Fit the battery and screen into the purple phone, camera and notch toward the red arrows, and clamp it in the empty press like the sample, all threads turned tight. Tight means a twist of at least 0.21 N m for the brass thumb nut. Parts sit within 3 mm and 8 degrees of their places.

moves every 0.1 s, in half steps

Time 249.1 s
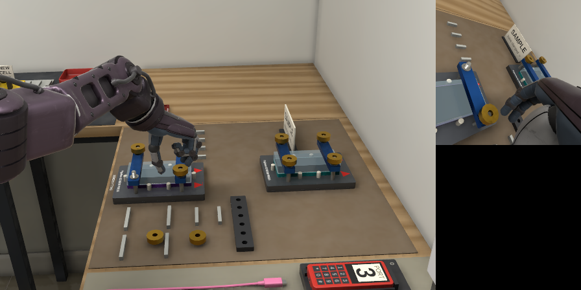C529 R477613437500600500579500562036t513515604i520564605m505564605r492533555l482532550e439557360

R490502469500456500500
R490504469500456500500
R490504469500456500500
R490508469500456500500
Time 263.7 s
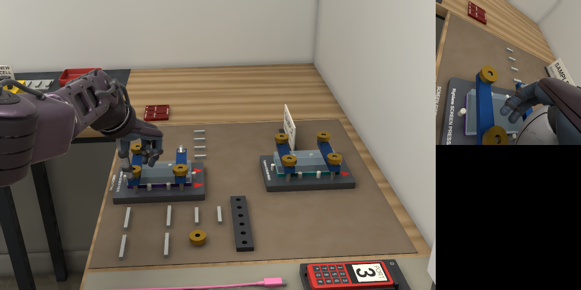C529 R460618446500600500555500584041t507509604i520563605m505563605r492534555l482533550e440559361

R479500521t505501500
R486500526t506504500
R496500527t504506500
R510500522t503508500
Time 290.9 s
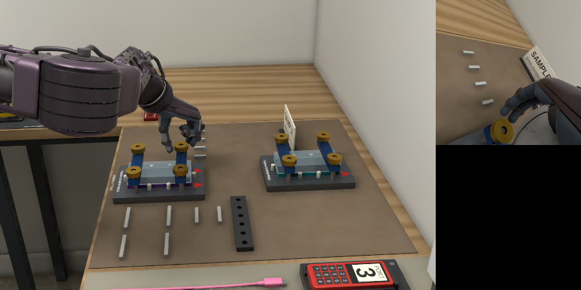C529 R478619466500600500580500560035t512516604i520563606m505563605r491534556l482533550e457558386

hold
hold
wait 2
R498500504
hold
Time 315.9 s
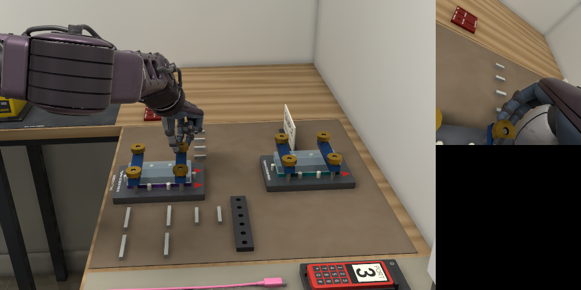C529 R478619466500600499549501587018t509524604i521552605m505557605r492534551l482534546e457552384

R502498501500560500500t508530486r500500498l500500498e505512509
R502498501501560498500
R502498501501560498500t512530486m500483492r500501498l500501498
R504498502500556500500
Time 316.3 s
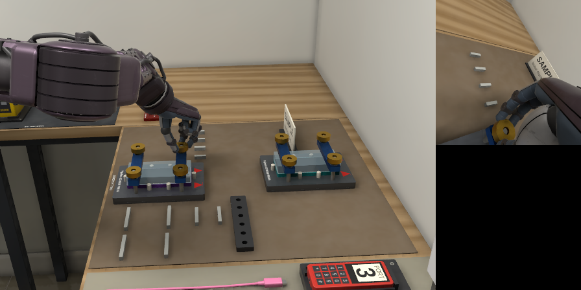C529 R478619466500600500578500563016t506525603i522552605m505557605r492534548l482534544e458555387

R504498502500538500500t514530487
hold
R503498499498506499500t516531486r500501499
hold
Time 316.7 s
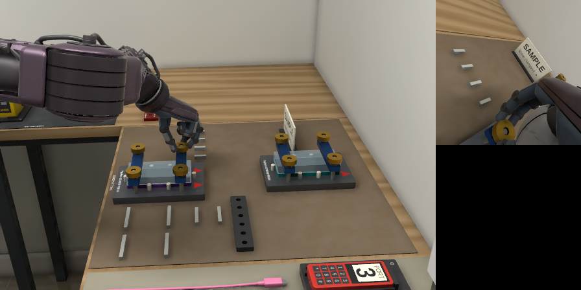C529 R478619467500600500587500550016t506525603i522551605m505557605r492535548l482535543e459556389

Rt517531485i495487494
R503498499500502500500
Rt518531485r499501500
hold
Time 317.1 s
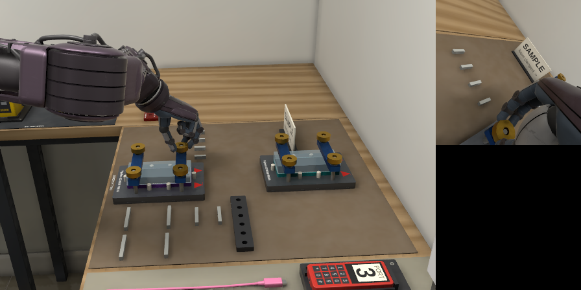C529 R478619467500600500587500549018t508524604i521552605m505557605r492535547l482535543e459556389

hold
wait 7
Rt515532484i497485494
Rt509519494i498491497m500490496
Rt501502500i500499500m500499500
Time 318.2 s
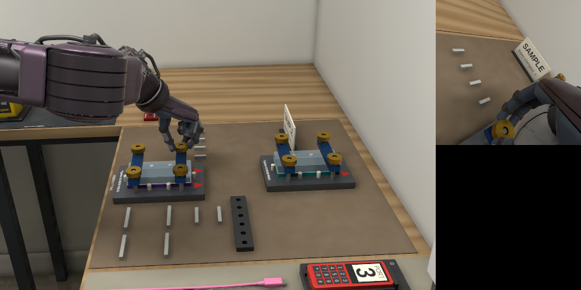C529 R478619466500600500587500549018t512524604i521553605m504556605r491536547l482535543e459556389

Rt499498500i499502500m500502500
Rt500497500i500504500m500504500
Rt501491499i500509500m500509500r500500501l500500501
Rt502491499i500510500m500507500r500498503l500499503
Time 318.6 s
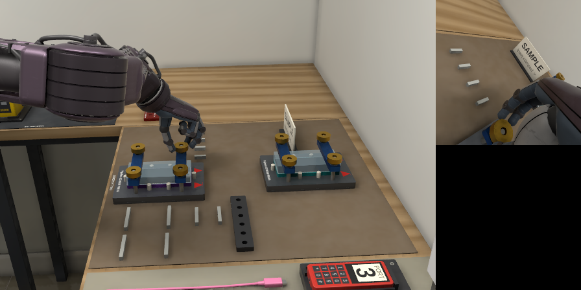C529 R478619466500600500587500549028t511519604i521558605m504561605r491536547l482535543e459556389

Rt502494500i499507500m501503500r500498505l501498503
Rt501499500i499502500r500499503l501499504
Ri499500500l500500503
Rt500502500r500500502l500500503
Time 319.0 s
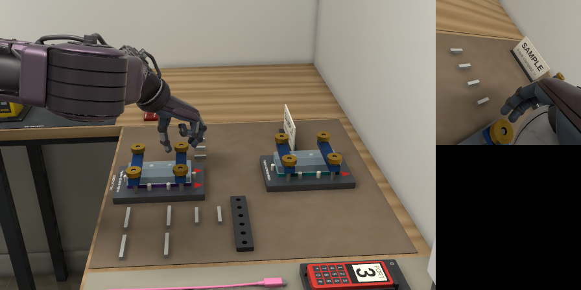C529 R478619466500600500587500548038t512513604i520564605m505564605r491534552l482533547e459556389

hold
Rl501500502
Rr500500502
R497498501500496500500r500500502
R497500501500470500500t501505500i500498500m500498500
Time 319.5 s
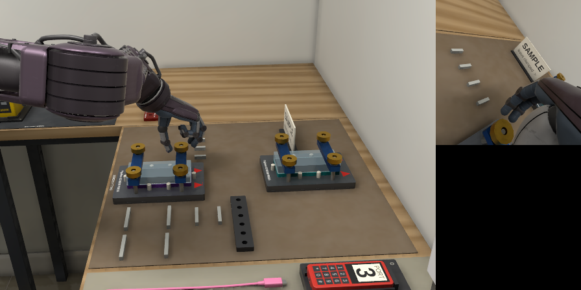C529 R478619466500600500587500549037t512515604i520564605m505564605r491534554l482533550e459556389

R496500500500436500500t500501500i500499500m500499500
R496500498500414500500t501506500i500497500m500497500
R496498498500408500500t500498500i500500501m500501500
R498498499500414500500m500501500
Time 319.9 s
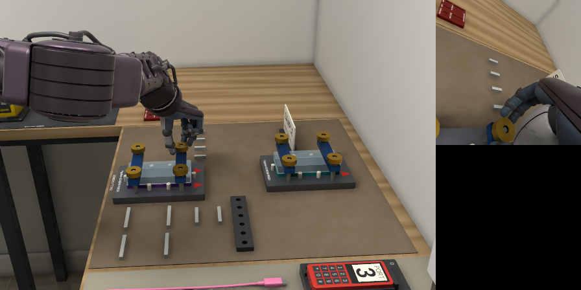C529 R478619466500600499548501588032t513518604i520563606m505563605r491534555l482533550e456553384

R499498502500420500500i500501500e503464512
R499498502501436498500
R499496502501464498500
R496498500500486500500
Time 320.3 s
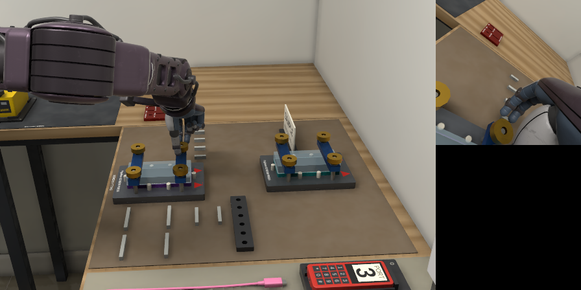C529 R478619466500600500515500599035t513515604i520563605m505563605r491534555l482533550e457549385

hold
Rt500505500i500495500m500495500
hold
Ri500495500m500495500
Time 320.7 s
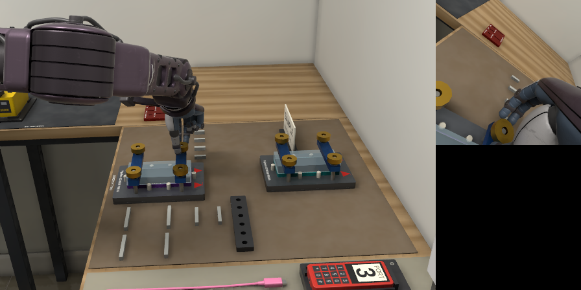C529 R478619466500600500515500599027t513519604i520559605m505559605r491534555l482533550e457549385

Rt500504500i500495500m500495500
Ri500495500m500499500
Rt500503500i500494500
Rt500503499i499497499m500497499
Rt501515496i498492497m500490497r500500499l500500498
Rt502522493i498489496m499487495r500500498
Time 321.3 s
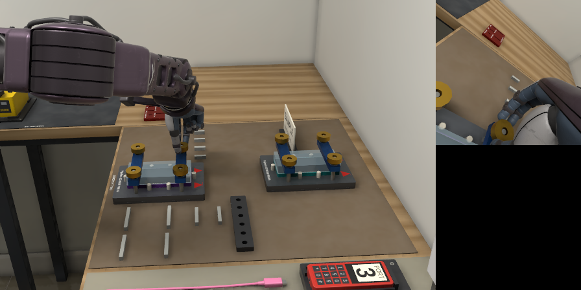C529 R478619466500600500514500599021t512522604i520555605m506557605r491534555l482533549e457549385

hold
R497500501500510500500t503522492i498489496m499488495r500500498l501500498
R499500502500530500500t503522492i498488496r500500498
R499500502500548500500t504523491m500487495r500500498l501500498
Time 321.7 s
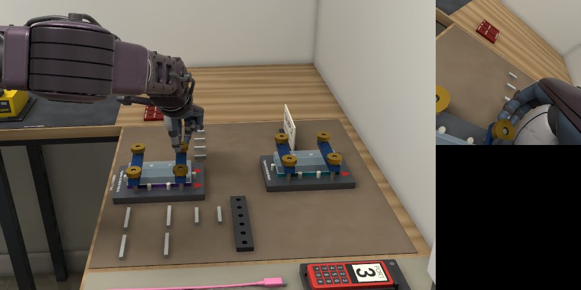C529 R478619466500600499522501598019t511523604i520554605m504557605r491534552l482533547e457548385

R499500502500556500500t505526489i498486495m500485494r500500498l500500498
R499500502500560500500t507528488i497485495r500500498
R499500502500560500500t509528488r500500498l500500498
R501498503500560500500t511528488m500484493r500501498
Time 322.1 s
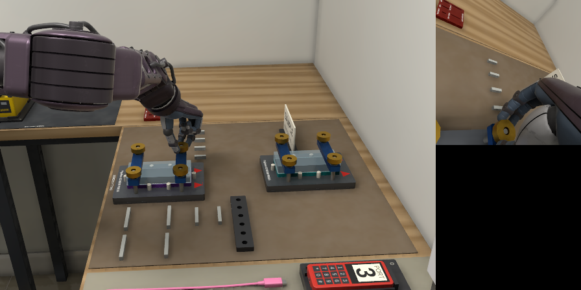C529 R477619466500600500559501581018t509525603i520553605m505557605r492534550l482533545e457550385

R502498501501560498500
R504498500501550498500
R505498498501530498500t507527488i498489495r500501498l500501499
hold
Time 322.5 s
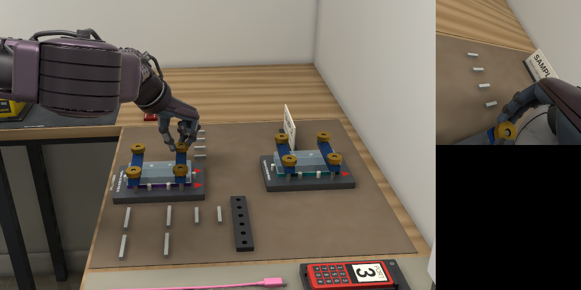C529 R477619467500600501578500562017t509525603i520550604m506557605r492535548l482534544e458554387

Rt510527488i498491496m498483492
hold
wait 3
Rt511528487m499482492r500501500l500501499
hold
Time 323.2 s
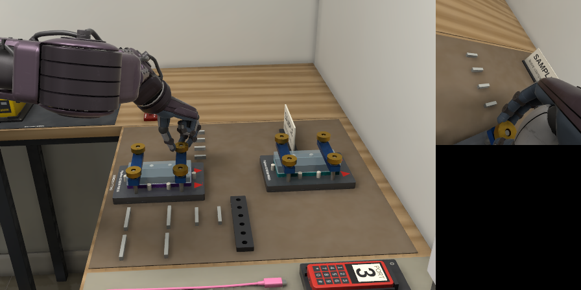C529 R477619467500600500578500562017t510525603i520551604m506557605r492536547l482535543e458554387

hold
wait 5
Rt508521492i499493497m498486494
Rt503508498i500498499m499495498
Rt500499500i500501500m500501500
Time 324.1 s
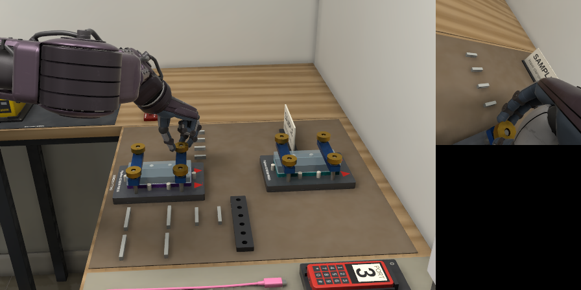C529 R477619467500600500578499562019t511524604i520552604m505558605r492536547l482535542e458554387

Rt500497500i499503500m501503500
Rt500496500i500504500m501505500
Rt501491500i500510500m500508500r500498502l500499503
Ri499511501m499504500r500497503
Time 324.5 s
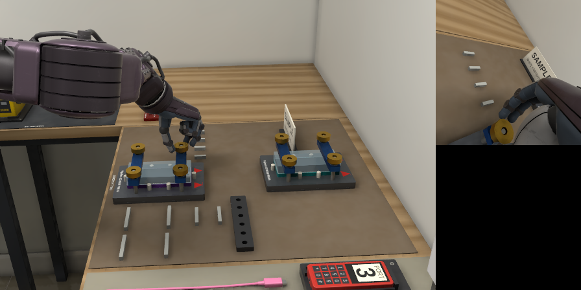C529 R478619466500600500579499561033t511517604i520560605m506565605r492535548l481535544e458554387

Rt501495501r500500504l501498505
Rt501499501i500502501r500500503l500499502
Ri500499500m500499500r500500502l501498503
Rr500500502
Rr500500502
Rl500500501
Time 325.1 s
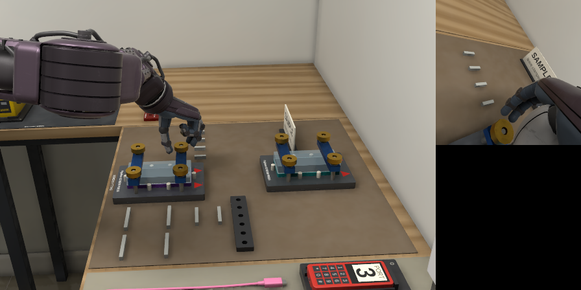C529 R478619466500600500579500561037t512514605i520564605m505564605r492534553l482532549e458554387

Rr500500502
R498492499499498502500t500501500i500499500m500499500
R499476493499492502500l500501501
R499468484500482500500
R499470473500470500500r500499501
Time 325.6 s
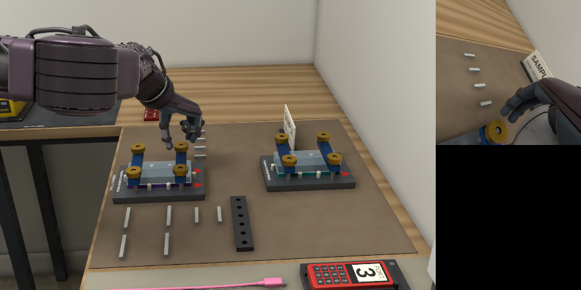C529 R478615465500600500576500565036t513515605i520563605m505563605r492534555l482533550e457552385

R498480466500462500500
R500488462500458500500
R500494462500458500500e475484460
R502496463498458499500
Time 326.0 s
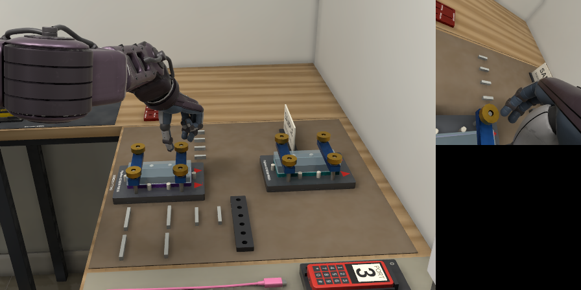C529 R478613458500600500556500583036t513515605i520563605m505563605r492533556l482533550e452549376

R501498465498458499500
R501502465500458500500
R502504463500458500500
R502504463500458500500
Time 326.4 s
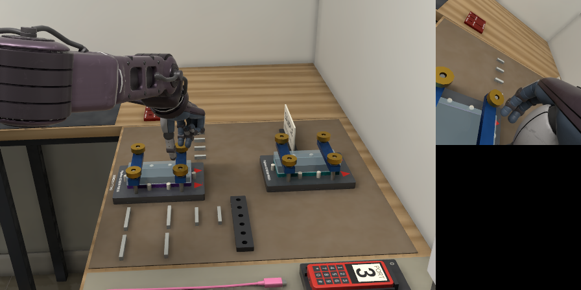C529 R479613451500600500532500595036t513515605i520563605m505563605r492533556l482533550e448548371

R501506465498458499500
R500512467500460500500
R498512475500454500500
R498508486500442500500
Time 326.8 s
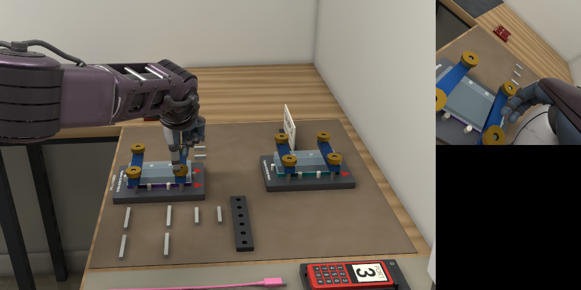C529 R479615444500600500505500600036t513515605i520563605m505563605r492533556l482533550e446551368

R498502499500434500500
R498500504500428500500e528504540
R498498504501442498500
R499498502501468498500
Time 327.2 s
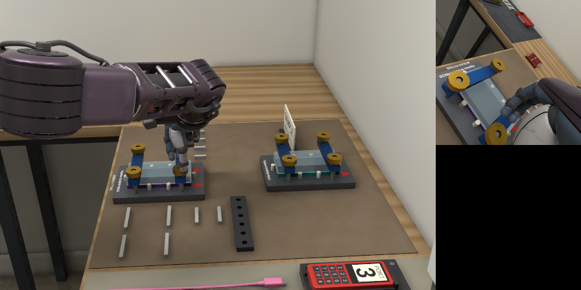C529 R479615444500600500463500593036t513515605i520563605m505563605r492533556l482533550e451553374

hold
hold
hold
R497506501498498499500
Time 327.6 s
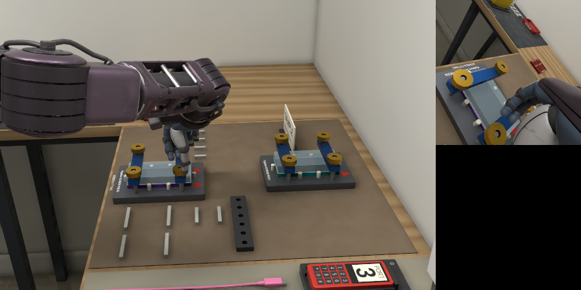C529 R479615444500600500459500591036t513515605i520563605m505563605r492533556l482533550e451553375

R499514502498496499500
R499518502
R499516502
hold
